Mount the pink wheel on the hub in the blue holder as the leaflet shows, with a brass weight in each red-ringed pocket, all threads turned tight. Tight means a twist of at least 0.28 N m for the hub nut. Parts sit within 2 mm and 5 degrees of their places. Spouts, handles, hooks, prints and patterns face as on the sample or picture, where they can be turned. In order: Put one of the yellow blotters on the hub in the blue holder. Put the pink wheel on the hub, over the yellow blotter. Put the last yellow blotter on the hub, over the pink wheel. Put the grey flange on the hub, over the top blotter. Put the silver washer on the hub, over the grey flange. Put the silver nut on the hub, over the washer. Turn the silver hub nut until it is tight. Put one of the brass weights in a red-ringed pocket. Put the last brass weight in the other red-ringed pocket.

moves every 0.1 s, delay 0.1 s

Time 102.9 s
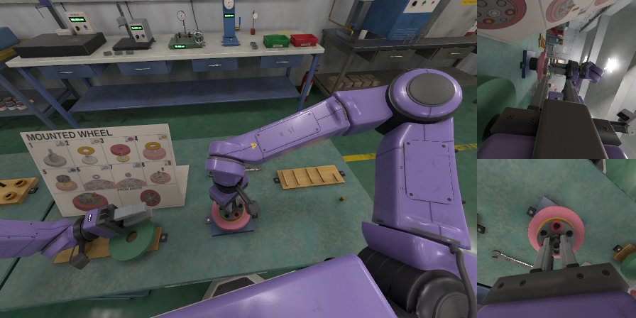C550 R494618302500600500433500425018e574538312 L436612296594500534500400500032e387532251 E486550

R500500500500502501500
R500500500500519500495
R500500500500541500500
R500500500500558500500
R500500500500564500500
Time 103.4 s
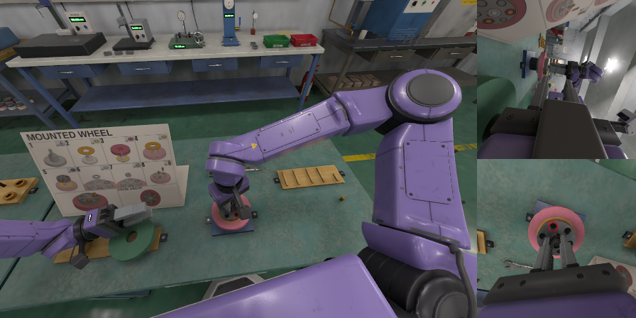C550 R494618302500600500413500451018e574539313 L436612296594500534500400500032e387532251 E486550

R500500500500565500500
R500500500500564500500
R500500500500564500500
R501500500500564500500
R501500500500565500500
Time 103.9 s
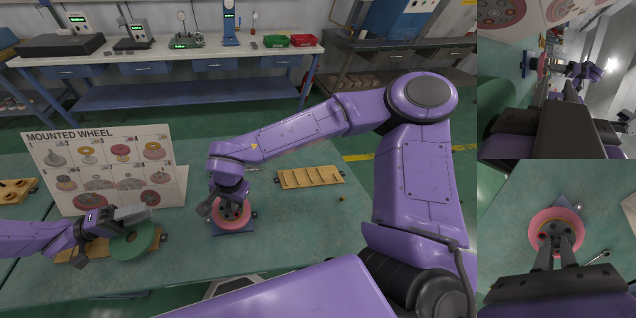C550 R494618302500600500414500551018e574540313 L436612296594500534500400500032e387532251 E486550

R501500500500565500500
R501500500500565500500
R501500500500564500500
R501500500500564500500
R501500500500565500500
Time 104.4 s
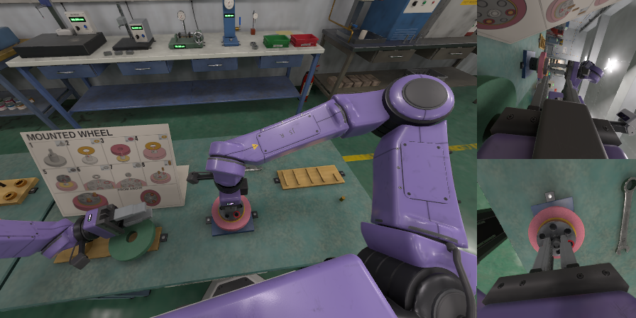C550 R494618302500600500501500600018e575541314 L436612296594500534500400500032e387532251 E486550

R501500499500565500500
R501500499500565500500
R501500499500564500500
R501500499500564500500
R501500499500564500500
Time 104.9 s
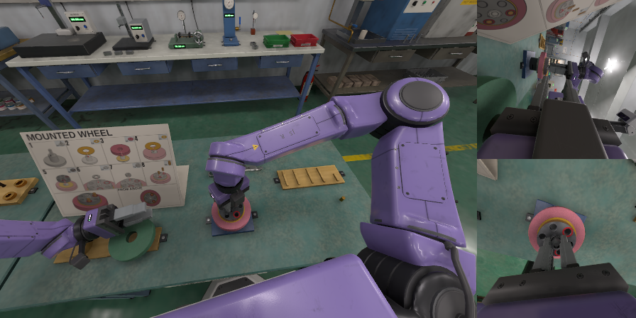C550 R494618302500600500587500549018e575543314 L436612296594500534500400500032e387532251 E486550

R501500499500565500500
R501500499500565500500
R500500499500565500500
R500500499500564500500
R500500499500564500500
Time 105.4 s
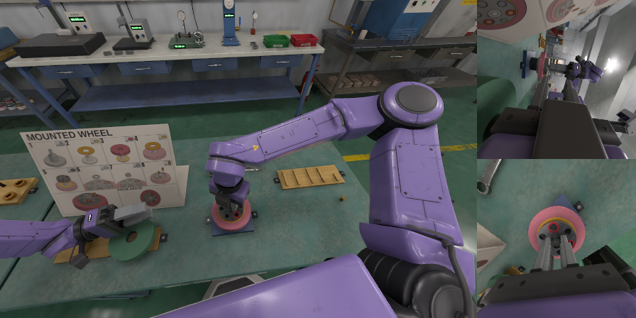C550 R494618302500600500586500449018e575545315 L436612296594500534500400500032e387532251 E486550

R500500499500564500500
R500500499500564500500
R500500499500550500500
R500500499500532500500
R500500499500515500500
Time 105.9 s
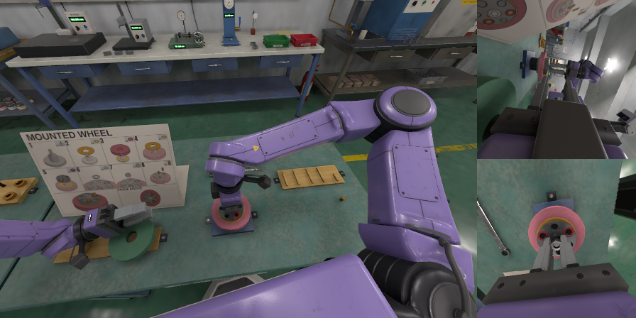C550 R494618302500600500510500401018e575547316 L436612296594500534500400500032e387532251 E486550

hold
hold
hold
R500500500500500500510
hold
hold
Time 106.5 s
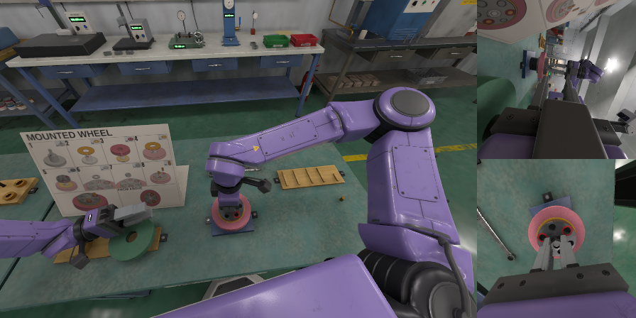C550 R494618302500600500502500400020e575548316 L436612296594500534500400500032e387533251 E486550

hold
R500499500500492500500
R500499500500471500500
R500500500500451500500
R500500500500441500500
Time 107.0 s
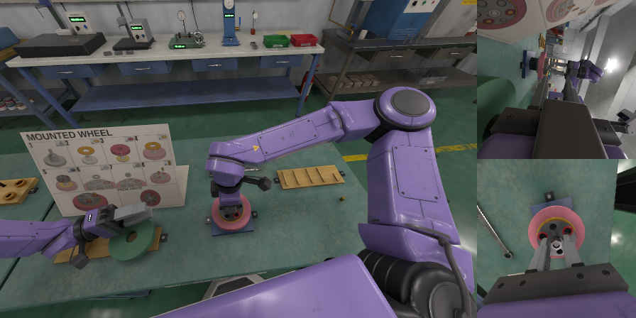C550 R494618302500600500515500401028e575547316 L436612296594500534500400500032e387533251 E486550

R500500500500439500500
R500500500500438500500
R500500499500438500500
R500500500500438500500
R500499500500438500500
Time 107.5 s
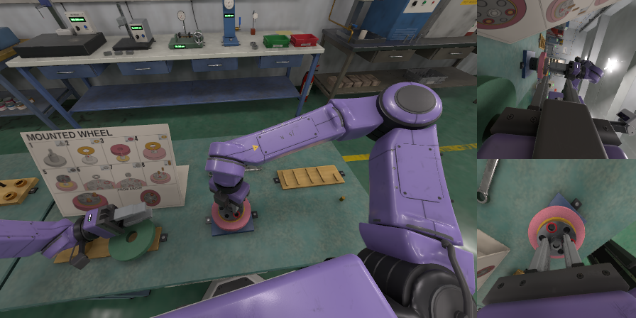C550 R494618302500600500590500457028e575545315 L436612296594500534500400500032e387533251 E486550

R501500500500438500500
R501500500500438500500
R500500500500438500500
R500499500500438500500
R500500500500438500500
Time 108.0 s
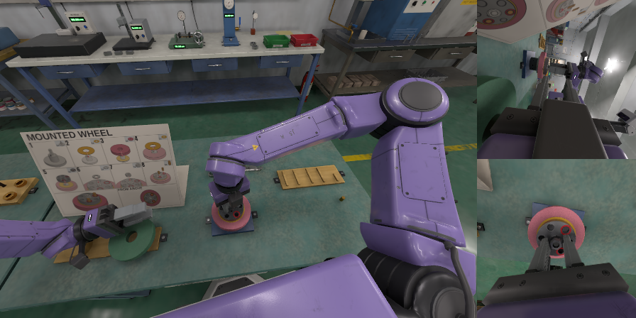C550 R494618302500600500589500545028e575543314 L436612296594500534500400500032e387533251 E486550

R500500500500438500500
R500500500500438500500
R500500500500438500500
R500500500500438500500
R500500500500438500500
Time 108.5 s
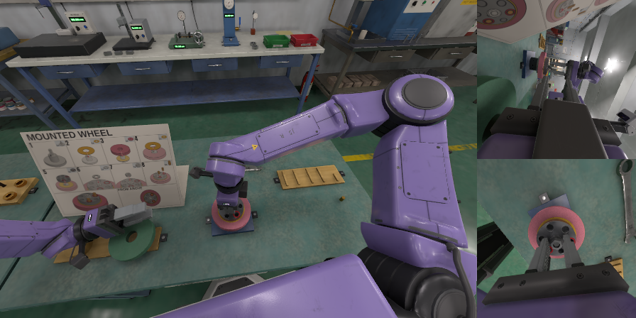C550 R494618302500600500510500600028e574541313 L436612296594500534500400500032e387533251 E486550

R500500500500438500500
R500500500500438500500
R500500500500438500500
R500500500500438500500
R500500500500438500500
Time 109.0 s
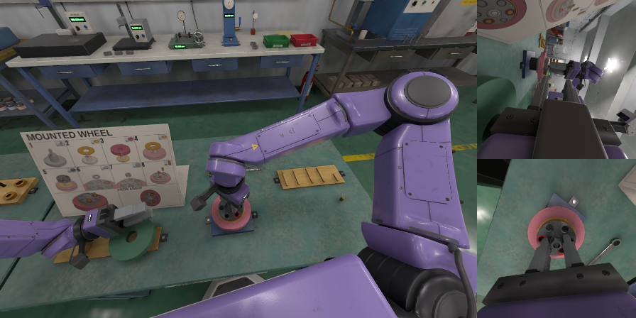C550 R494618302500600500421500562028e574540313 L436612296594500534500400500032e387533251 E486550

R500499500500438500500
R500499500500438500500
R500500499500446499500
R500500499500467499500
R500500500500486500500
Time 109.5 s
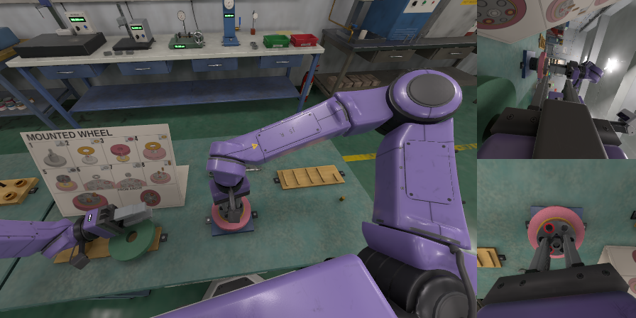C550 R494618302500600500409500459028e574539312 L436612296594500534500400500032e387533251 E486550

hold
R501500500500500500486
hold
hold
hold
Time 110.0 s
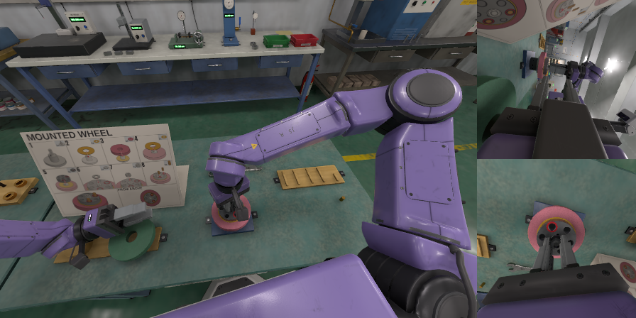C550 R494618302500600500414500448018e574539312 L436612296594500534500400500032e387532251 E486550

R501500500500509500495
R501500500500530500500
R501500500500551500500
R500500500500562500500
R500500500500564500500
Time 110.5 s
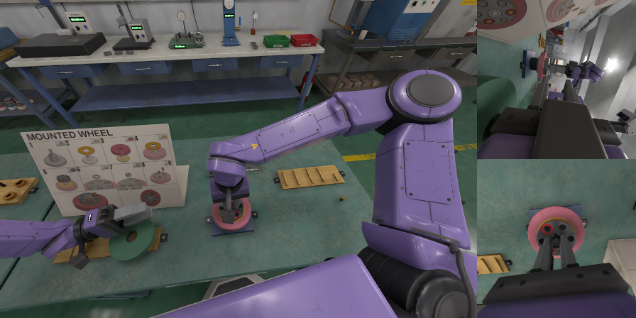C550 R494618302500600500401500489018e574539313 L436612296594500534500400500032e387533251 E486550

R500500500500564500500
R501500500500564500500
R501500500500565500500
R501500500500565500500
R501500500500565500500
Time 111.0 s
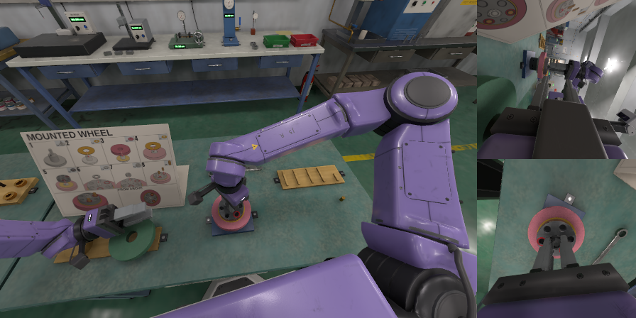C550 R494618302500600500441500581018e574540313 L436612296594500534500400500032e387533251 E486550

R501500500500564500500
R501500500500564500500
R500500500500565500500
R500500500500565500500
R500500500500565500500
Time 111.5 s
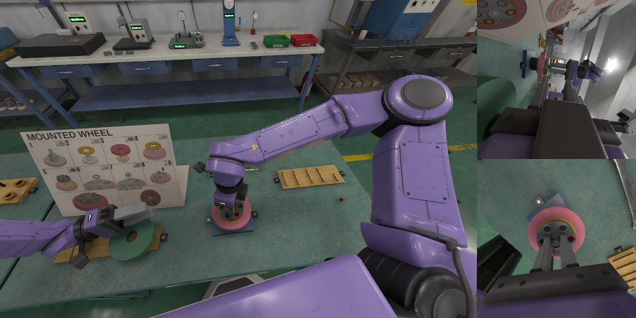C550 R494618302500600500540500592018e574541314 L436612296594500534500400500032e387532251 E486550

R501500500500564500500
R501500500500564500500
R501500500500565500500
R501500500500565500500
R501500500500565500500
